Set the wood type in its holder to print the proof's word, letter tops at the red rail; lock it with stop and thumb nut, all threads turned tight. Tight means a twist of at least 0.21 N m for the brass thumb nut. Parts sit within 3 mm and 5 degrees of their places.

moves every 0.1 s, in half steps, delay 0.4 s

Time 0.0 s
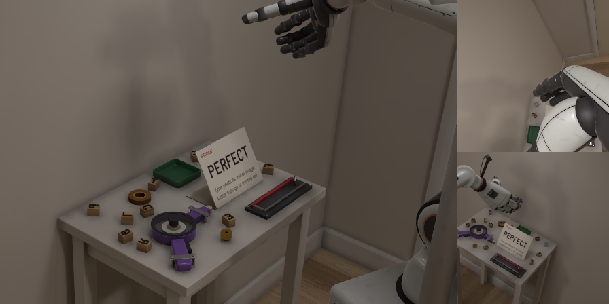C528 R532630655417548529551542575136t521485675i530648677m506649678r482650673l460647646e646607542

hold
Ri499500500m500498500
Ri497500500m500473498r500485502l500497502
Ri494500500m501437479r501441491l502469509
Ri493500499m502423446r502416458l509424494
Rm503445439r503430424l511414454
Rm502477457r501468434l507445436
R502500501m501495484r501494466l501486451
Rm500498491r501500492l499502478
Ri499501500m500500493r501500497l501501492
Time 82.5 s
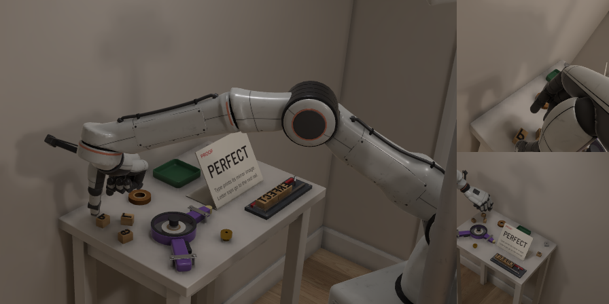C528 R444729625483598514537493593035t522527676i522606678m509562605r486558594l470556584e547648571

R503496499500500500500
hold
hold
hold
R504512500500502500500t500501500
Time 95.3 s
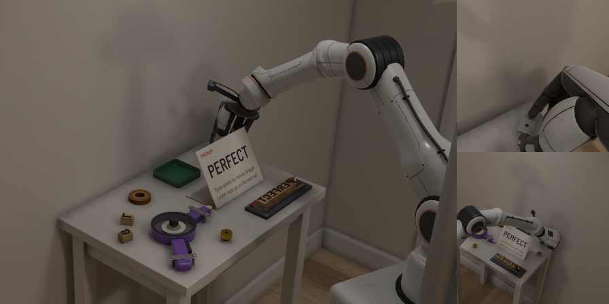C528 R506741725466594500501500600012t522542677i522590678m509562605r486557593l469556585e585635617

Rm500500495r500500496l501501496
Rm500500495r500500496l501501497
Rr500501496l501501497
R501494498m500500496r500501496l500501497
R505464496502502501500i501488496m500500496r500501496l500500497
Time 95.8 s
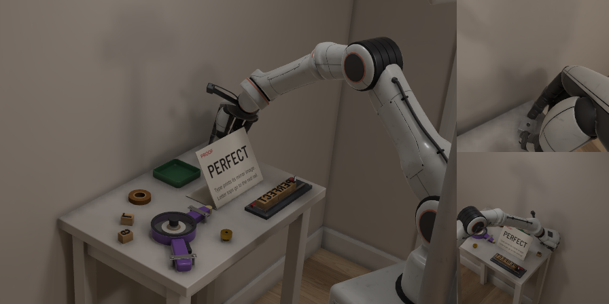C528 R506742725466594500501500600009t522543676i522588678m509561600r486557589l470557580e585635617

R510426492503506502500m500500496r499501496l500500497
R518392483500516500500m500500496r499501496l500501497
R527384472495528497500
R539390461492544495500m500502498r500502498l500501498
R549408453490556494500
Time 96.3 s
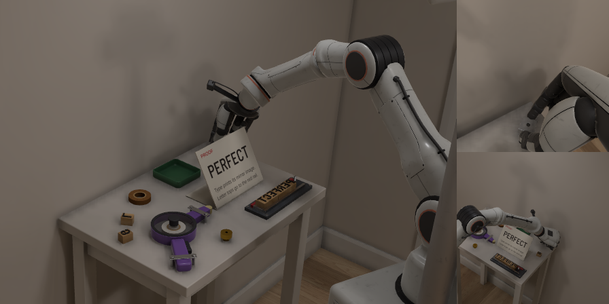C528 R507734725465594502503499600010t522544676i522587678m510562593r486558583l470558575e587631614

R552426448492564495500m500502498r500502499
R556440445493568496500
R557456444495570497500
R556468445497570498500
R554480444501570498500
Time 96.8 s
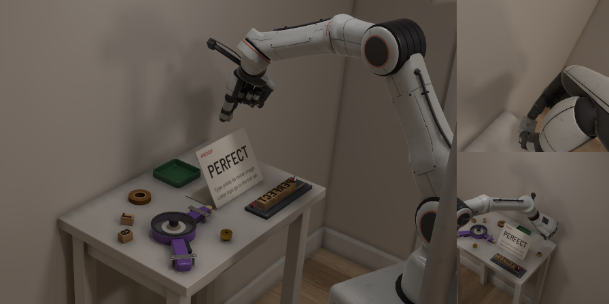C528 R518708715469594512546504589011t522544676i522587678m510564590r486560580l469559573e591619600

R554488444503570499500
R557498444503572502500
R556506445503570502500
R557516444502570504500
R559526445502572504500
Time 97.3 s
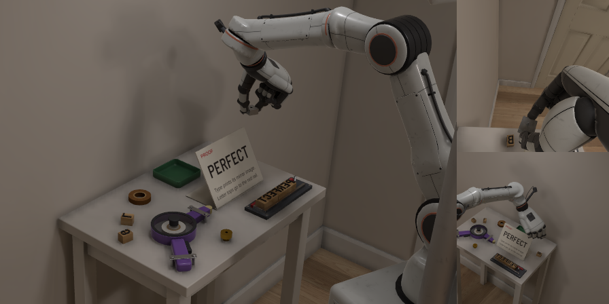C528 R534699701481593531591505542011t522544676i522587678m510564589r486561579l469559572e590616593

R559540448499570502500
R557558448494570501500
R551580454490564496500
R542598463485554493500
R528598478484534492500
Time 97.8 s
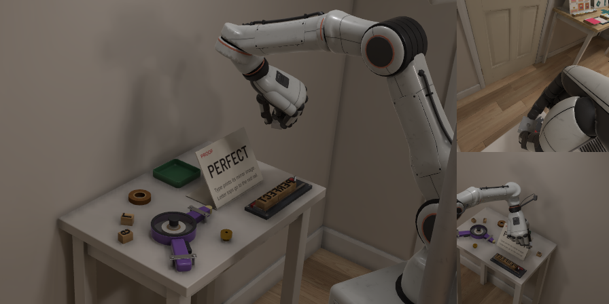C528 R550705687501591542597510478011t522544676i522587678m510564589r486561579l469559572e588618595

R517584487486518491500
R507548493
R502516497
R501498498499500502500
hold
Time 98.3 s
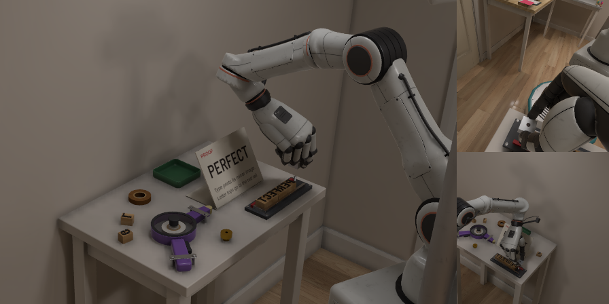C528 R560728678521593529580500440011t522544676i522587678m510564589r486561579l469559572e581629607

R503498499
hold
R502500501
R501500503499498502500
R502502501
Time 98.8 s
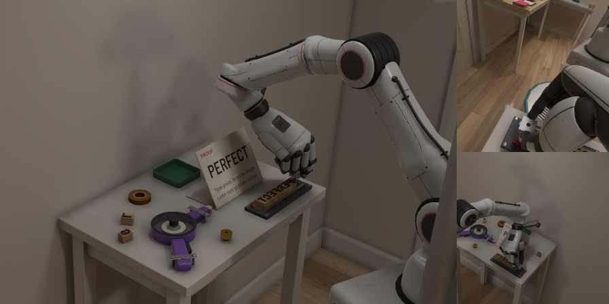C528 R560731678522594527580499439011t522544676i522587678m510564589r486561579l469559572e580630608

R503502499
R501504498
R501506498
R501506498
R503504499
R503506499
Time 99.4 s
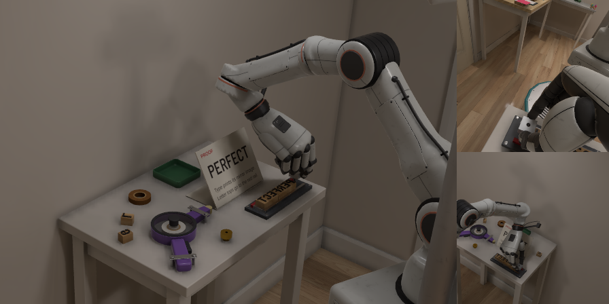C528 R560731678521594527580500440011t522543676i522587677m510564589r486561579l469559572e580630608

R503508499
R503508499
R503506499
R503506499t502514497i502489497
hold
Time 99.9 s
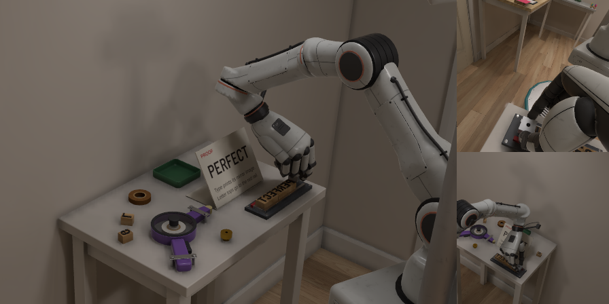C528 R560734678521594527580499440011t521543676i522587677m510564589r486561579l469559572e580631609

R503498499
hold
hold
hold
hold
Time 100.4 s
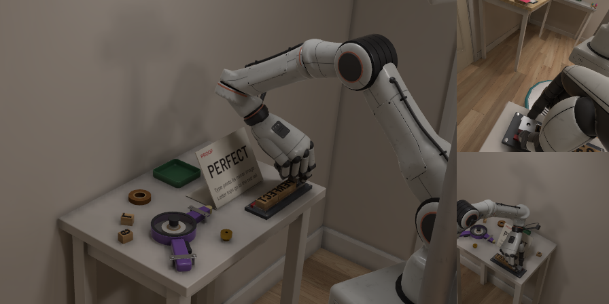C528 R560735678521594527580500440011t522544676i522588678m510564589r486561579l469559572e580631609

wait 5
R504500500
R504502500
R504504500
R503506499
R503508499
R503498499
hold
hold
hold
hold
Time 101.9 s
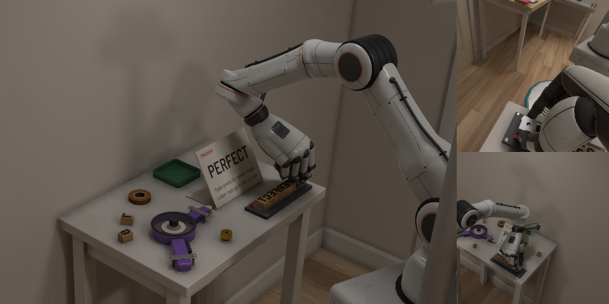C528 R560736678521594527580499440011t522544677i522588678m510564589r486561579l469559572e579632609

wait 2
R504496500
hold
R504498500
R504502500
hold
R504504500
R504506500
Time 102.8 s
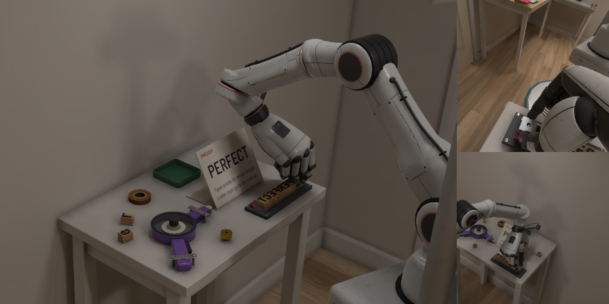C528 R560735678521594527580499440011t521544677i522588678m510564589r486561579l469559572e580631609

R506506499
R506508499t503514496
R503498499
hold
hold
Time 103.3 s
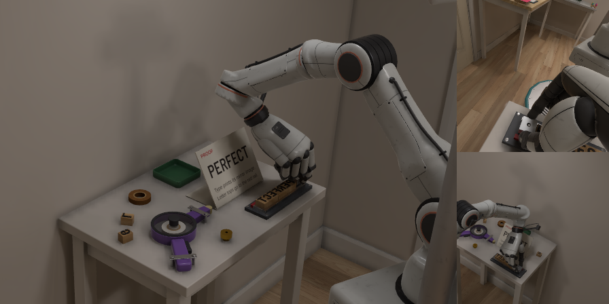C528 R560736678521594527580500440011t521544677i522588678m510564589r486561579l469559572e580631609

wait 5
R504498498
hold
R503500499
R503502499
hold
R504504498
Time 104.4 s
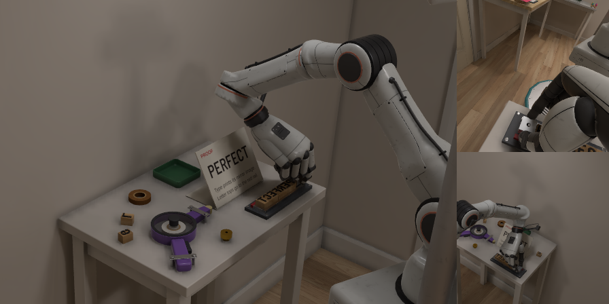C528 R560736678521594527580500440011t522544676i522587678m510564589r486561579l469559572e580631609

R504506498
R503508499
R503510499
R504510498
R503498499
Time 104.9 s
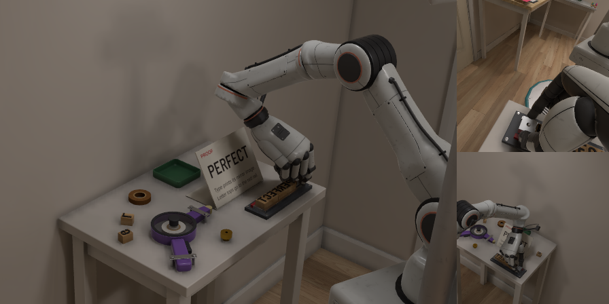C528 R560737678521594527580500440011t522544676i522588678m510564589r486561579l469559572e579632609

R503498499
hold
hold
hold
hold
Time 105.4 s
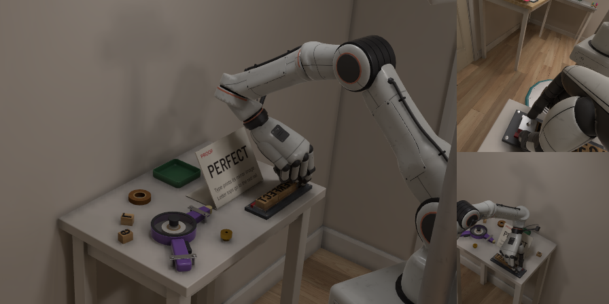C528 R560737678521594527580499440011t522544676i522588678m510564589r486561579l469559572e579632610

R504500498t502512497i501490497
Rt501505499i500496499
Rt500499500i500501500
hold
R503496499t500499500i500502500
R503492499t500498500i500503500
R503480499t500496500i500505500m500500501r500500501l500500501
R501470498500498500500t500490499i500510500m500500503r500496504l500500504
R494468487503486499500t499487500i499514500m499498510r500497509l501497507
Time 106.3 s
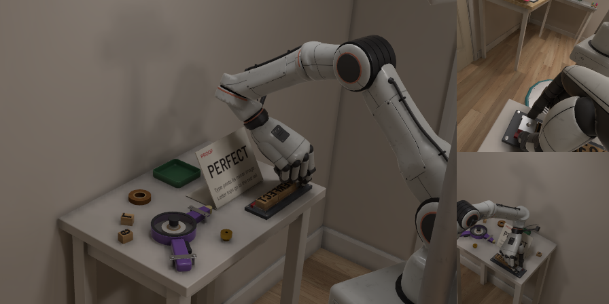C528 R560737678521594527580499440014t522542677i522589678m510564589r486561579l469559572e579632609

R487476473504470500500m499498512r500499506l501498504
R477480457506452502500m499498511r500500504l501497506
R472482447506438502500m500500507r500500503l501499505
R468484439503432502500l501498504
R467488436501430503500r500500503l500500503
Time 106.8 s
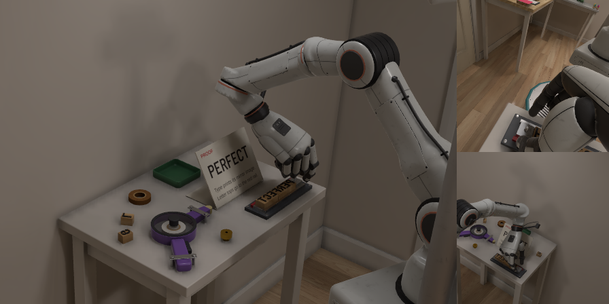C528 R559732677519594529584500446031t522530676i522602678m509562595r486557586l469557578e581626604

R466490438500430504500m500500501r500500503l500500502
R464492437497430505500r500500503
R462492436493430503500
R462492436493430500500
R460494437492432497500r500500501
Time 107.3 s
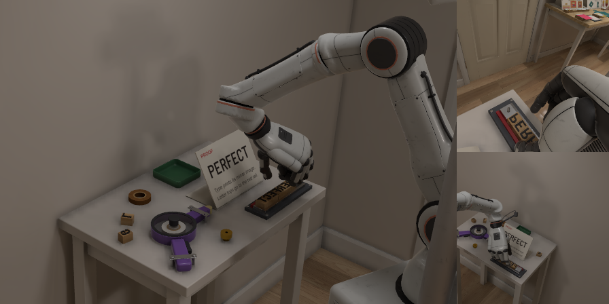C528 R549728662495593537600503505036t521526677i521606678m509562605r486557591l469555584e591611582

R456496434492430495500
R454496438493430493500
R454498438493430489500
R454500438495432485500
R453502439497434482500
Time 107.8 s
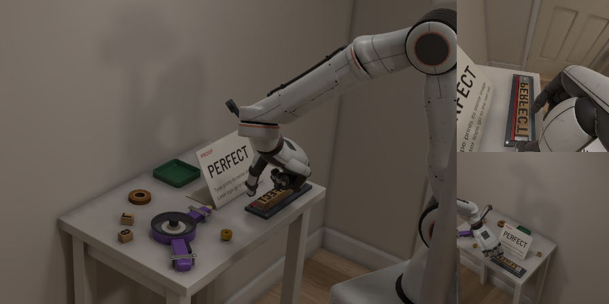C528 R536727644476595521575504566036t521526677i521606678m509562605r486557593l469555585e606605569

R453506439498434477500
R454510442499436476500
R461516454500448478500
R471518467499462483500
R485512483499478490500
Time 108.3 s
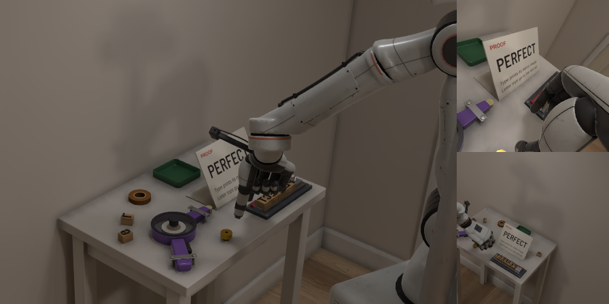C528 R524728626484599503520500598036t521526677i521606678m509562605r486557594l469555585e610604565

hold
hold
hold
hold
hold
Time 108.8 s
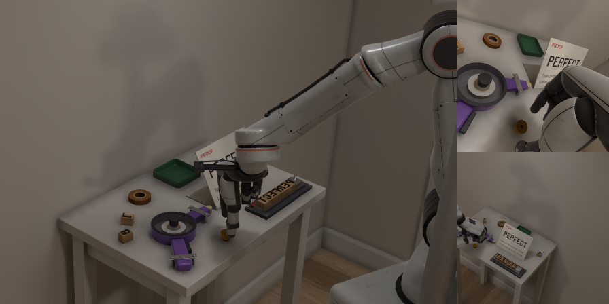C528 R516732616501600501483500598036t521526677i521606678m509562605r486557594l469556585e606605565

hold
R503498502
hold
R502498501
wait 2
R496512495t500506500i500495500
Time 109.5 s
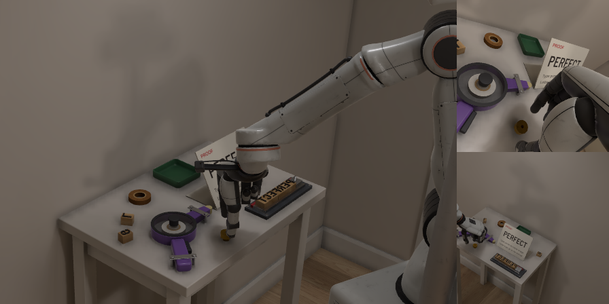C528 R517732616500600500483500599036t521526677i521606678m509562605r486557594l469556585e606604565

R491526492t500512500i500489500
R493534493t500512500i500489500
R495534497t500511500i500488500
R498524499t500510500i501488500
R503514499t500499499i500499499
Rt501506498i501494498m500500498r500500497l501500498
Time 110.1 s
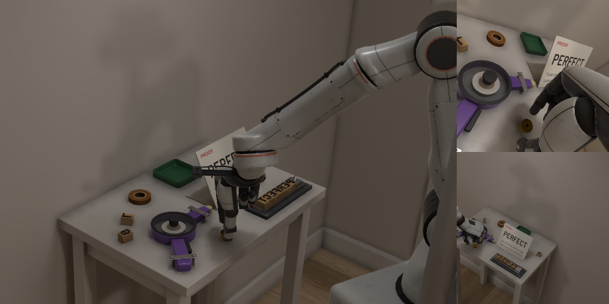C528 R515737615500600500483500599021t521537677i521597678m509562605r486557594l469556585e602606566

R503500499t501509498i501492498m500500495r500500496l501501496
Rt501511498i501490498r500500496
Rt500508499i501492499m500500495r500500496l501501496
Rt500503499i500497499m500500496r500500496l501501497
Rt499499500i499501500m500500496r499500496l500501497
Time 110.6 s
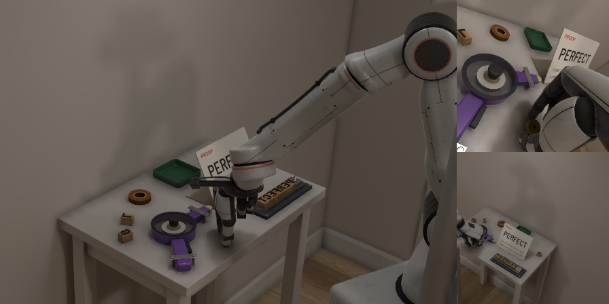C528 R514741615500600500483500599007t522546675i523587677m509562603r486557591l470556583e599606566

Rt499500500i499500500m500500496r499501496l500501497
Rm500500496r500501496l500501497
Rm500500496r500501496l500501497
Rt500501500m500500496r500501497l500501497
Rm500501496r499501497l500501497
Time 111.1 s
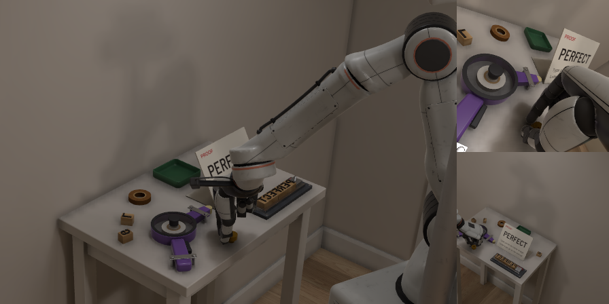C528 R514741615500600500483500599000t522552674i523580675m509562596r486557585l470558577e599606566

Rm500501498
R501500503t500496501i499505501m500500502r500500502l501499501
Rt500486502i499515502m500500506r500501506l500499502
R501498506t499479502i498521502m499499512r500499507l502496508
R501498506t500481501i499518501m499501508r500496507l501497509
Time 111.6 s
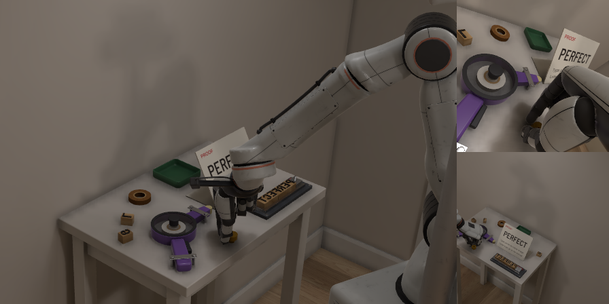C528 R514741615500600500483500599000t522553674i523579676m509563590r486559580l469559573e599606566

R504498505m499501506r500496506
R505498503t500496500m500500503r500499504l500501504
R510498504m500500503l500500502
R514498504m500500502r500501502
R517498504m500499502r500501502
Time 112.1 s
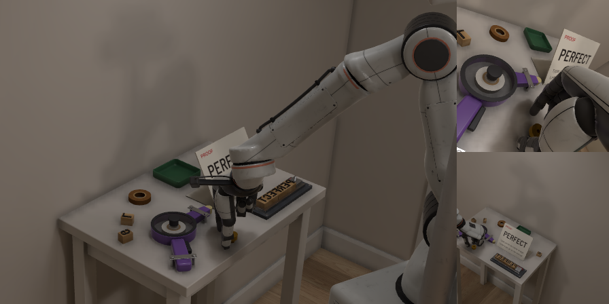C528 R514741616500600500483500599030t522531676i522602678m509563601r486555590l470555582e598607567

R518498502
R515500502r500501501
R512500503
R509498501
hold
